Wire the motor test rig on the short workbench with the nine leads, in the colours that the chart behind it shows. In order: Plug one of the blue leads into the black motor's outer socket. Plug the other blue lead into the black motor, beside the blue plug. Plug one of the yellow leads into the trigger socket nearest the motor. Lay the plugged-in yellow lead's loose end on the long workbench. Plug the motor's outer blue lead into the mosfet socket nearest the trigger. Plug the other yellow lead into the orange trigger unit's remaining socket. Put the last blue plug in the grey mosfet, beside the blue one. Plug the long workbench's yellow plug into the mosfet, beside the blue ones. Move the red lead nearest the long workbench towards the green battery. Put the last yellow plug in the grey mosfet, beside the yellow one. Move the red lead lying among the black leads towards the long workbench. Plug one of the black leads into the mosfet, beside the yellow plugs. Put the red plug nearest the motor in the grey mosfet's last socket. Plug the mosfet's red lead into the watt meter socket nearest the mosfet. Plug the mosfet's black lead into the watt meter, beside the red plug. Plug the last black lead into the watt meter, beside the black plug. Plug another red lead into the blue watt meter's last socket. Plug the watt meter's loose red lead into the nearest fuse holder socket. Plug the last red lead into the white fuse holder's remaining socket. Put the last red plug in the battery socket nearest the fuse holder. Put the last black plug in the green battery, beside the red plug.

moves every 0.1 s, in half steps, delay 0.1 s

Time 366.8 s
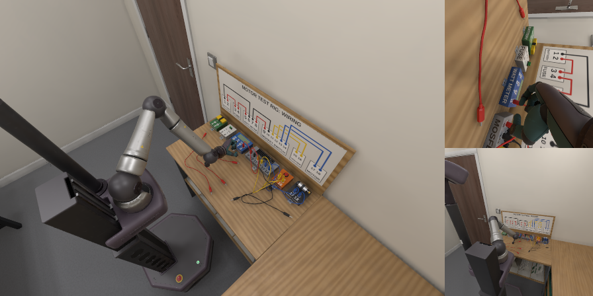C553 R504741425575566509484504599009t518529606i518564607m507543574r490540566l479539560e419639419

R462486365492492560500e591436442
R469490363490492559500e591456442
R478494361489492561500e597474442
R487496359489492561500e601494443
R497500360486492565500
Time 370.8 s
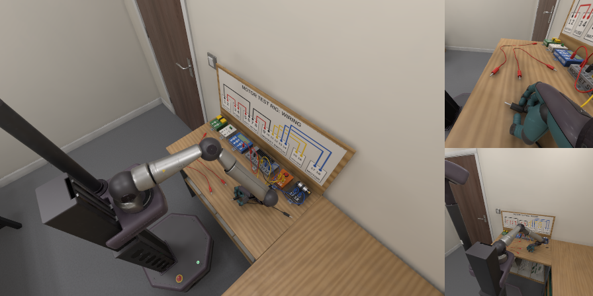C553 R502759361453587483466500594005t518532606i518561607m507543574r490540566l479539560e476665377

Ri500496500
R498500499i500498500
Rt499498500i500499500
Rt500503498i501496498m500500499r500500498l500501498
Rt500506497i501493497m500500497r500500497l500500497
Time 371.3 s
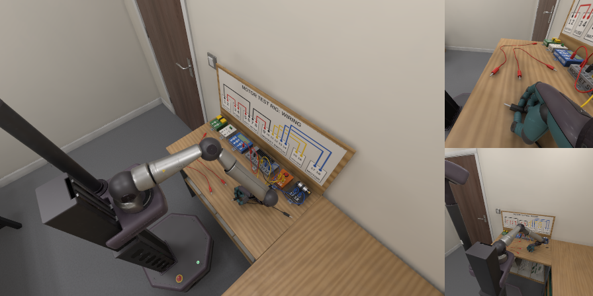C553 R502759361453587483466500594003t518533606i519559607m507543574r490540566l479539559e476665377

Rt500507497i501492497l501500497
R498490499t500504498i501495498m500500497r500500497l501500497
R498480499t500503499i501496499m500500497r500500497
R498468499m500500497l500500498
R498460499i500497499m500500497r500500497l500500498
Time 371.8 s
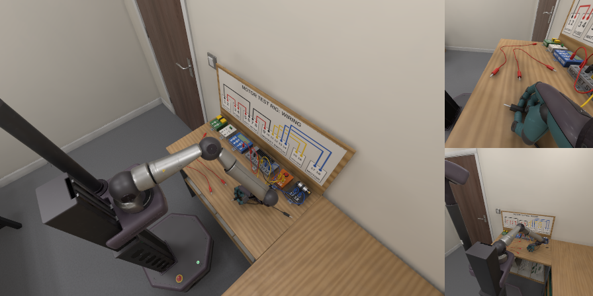C553 R502757361453587483466500594001t518534606i519558608m507543569r490540561l479539555e476663378

R498466499t500503499m500500497l500501498
R498476499r500501498
Rm500501498
R499494498
Rr499501499l500501499
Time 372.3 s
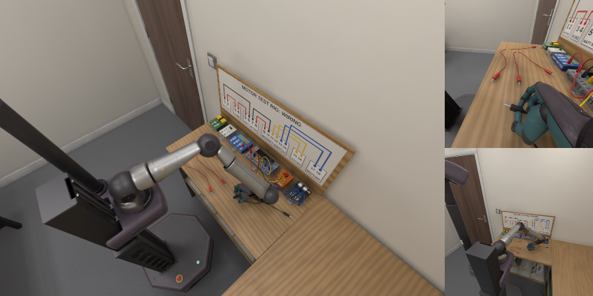C553 R502753361453587483466500594002t518534606i518558608m507544565r491541559l479540553e475660379

hold
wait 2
R483494508502502492500t500504498i501495497
R464490517506504485500t500505498m500500499r500501499
R434480536510506472500i501494497l500500499
R409472552513508460500t500506498m500501498r500501498l500501499
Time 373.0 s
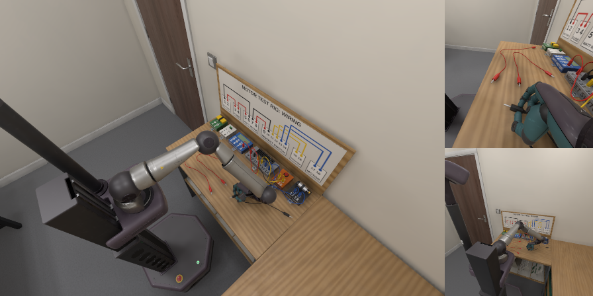C553 R498752364459590486468500595002t517534606i518557608m507544564r490542557l478541552e472655383

R394464570515510452500t501506497i501493497
R387460585517510447500t501508496i501492496
R394460598515510446500t501509496i502491496e376380576
R402460608513510444500t501510495i502490495e364390566
R417460614513510444500t501509496i502492496e358400556
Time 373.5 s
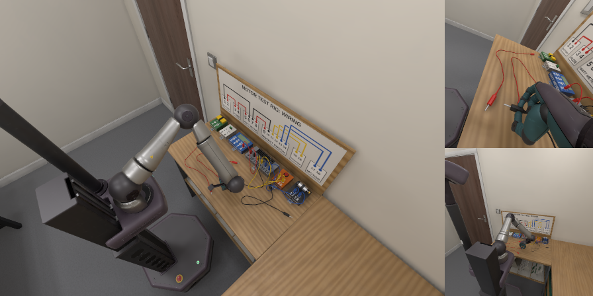C553 R479745382493600498475500597001t517534606i519557608m507545563r490543556l478542551e450631399

R432462620513510444500t501505498i501495497l500500499e355412543
R450464623513512444500e356428535
R465468627511512443500e357446531
R484470628511512443500t500506497i500494497e359466532
R500474629510512442500t501508496i501493496e364490535
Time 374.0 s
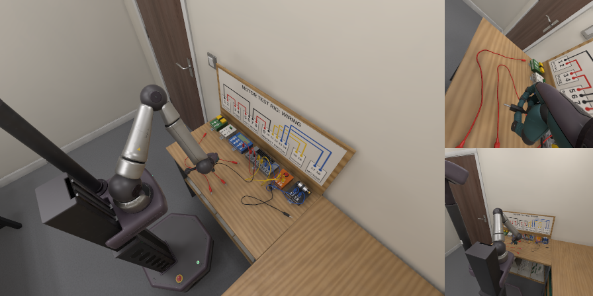C553 R471738407532594506482500598002t518534606i519557608m507545563r490543556l478542550e422617407

R521478626510512442500t500509496i501491496e373516540
R541482623508510442500t501510495i502490494e384542545
R559488616508510442500t501511495i502489494
R574492607507510444500t502512494i503488493
R587498592506510448500
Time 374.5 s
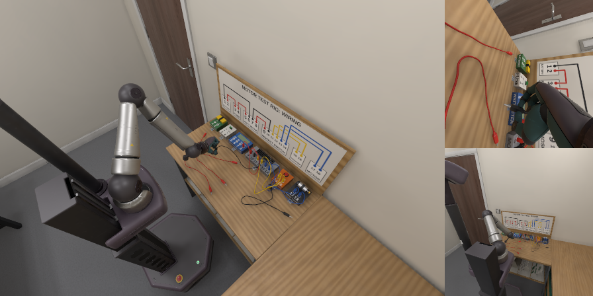C553 R480734431566575506490501599001t517535606i518557608m507545563r490543556l478542550e400624415

R594502580507508452500
R597504564505506458500
R597506554504506462500
R594508542503506466500
R590510533502504469500e510602524
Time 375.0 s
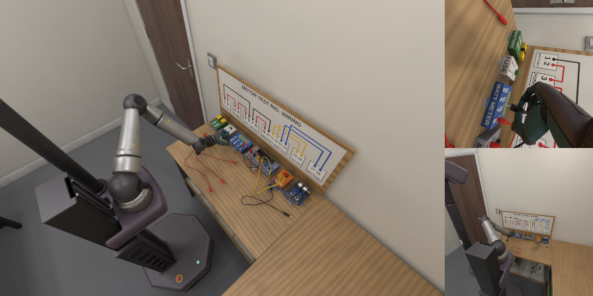C553 R500734445585553503496501600001t518535606i519557608m507545563r490543556l478542550e396643423

R582512525501504473500
R574510518502502478500
R558508514503502482500
R542506507501500488500
R524502502t501510495i502490494
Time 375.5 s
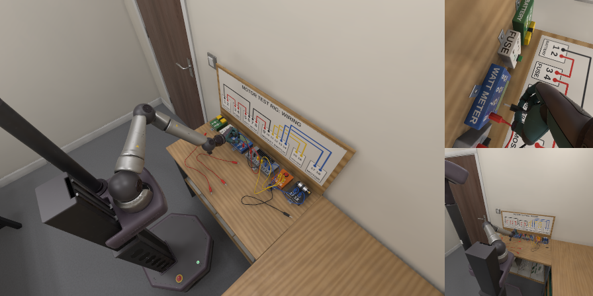C553 R514736449591540502498500600001t518535606i519557608m507545563r490543556l478542550e399658425

R513500499501500496500t500506498i501494497m500500499
Rt500505498i501495497
hold
hold
hold
hold
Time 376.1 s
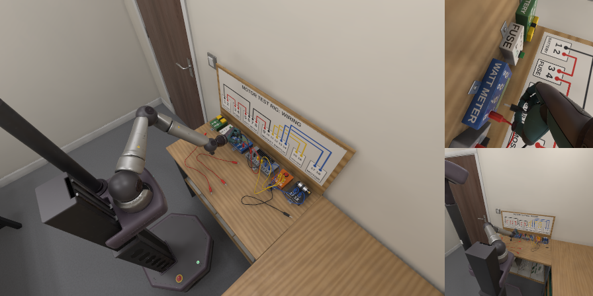C553 R515736449592539502498500600002t517534606i518557608m507545562r490543556l478542550e400660425

R501498496
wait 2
R499502496503500497500
R495510496506500493500
R493518496508500492500
R493522496509500490500
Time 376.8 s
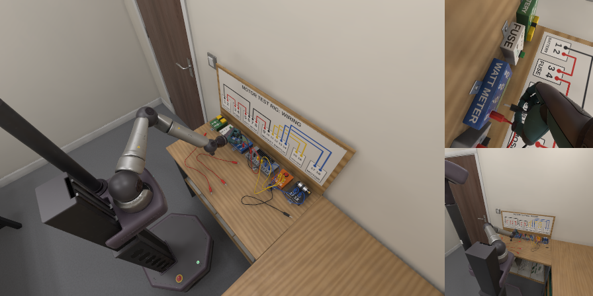C553 R515738449593536503498498600002t517534606i518557608m507545562r490543556l478542550e399663426

R495522496
R497520495
R499518496
R497516495
R497514495
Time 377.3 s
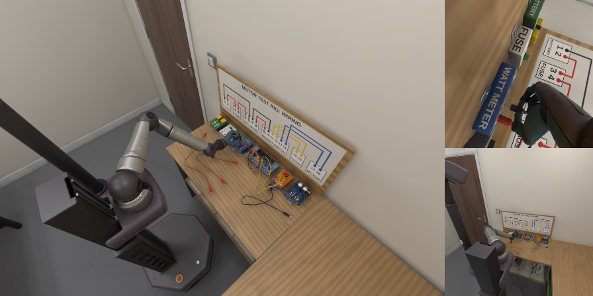C553 R514742449594533503498495600002t517534606i518557608m507545562r490543556l478542550e398669425

R497510497
Rt501506497i501494497
R499506496t501507497i501492496m500500501
Rt502508496i502491495
Rt502510496i502490495
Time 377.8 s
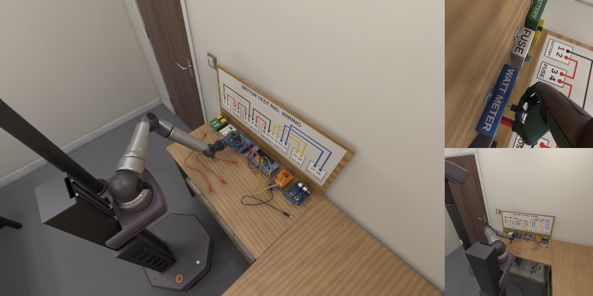C553 R514743449594533504498495600001t517535606i518557608m507545563r490543556l478542550e398670425

Rt502511495i502489494
Rt502512494i502488493
hold
hold
R499504496t503517491i504483489l501500501
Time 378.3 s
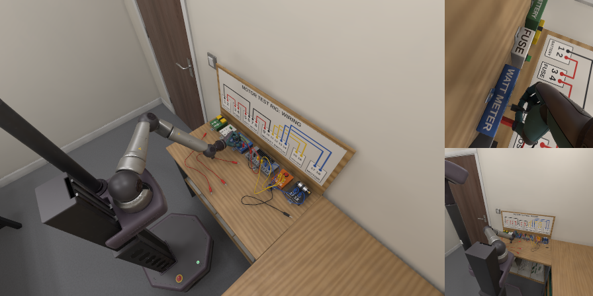C553 R514743449594533504498495600001t517536605i519557608m507545563r490543556l478542550e398670425

R500506494t504520488i505480486
R500510492t504521487i505479485
R498514491
R499514489i505479486
R499518489
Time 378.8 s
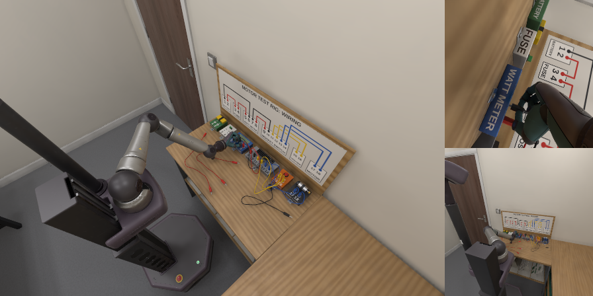C553 R514744448594533504498495600000t517536605i518557607m507545563r490543556l478542551e398671425

R501520488
R502522486
R500524484
R498522483
Rt504519490i505478484
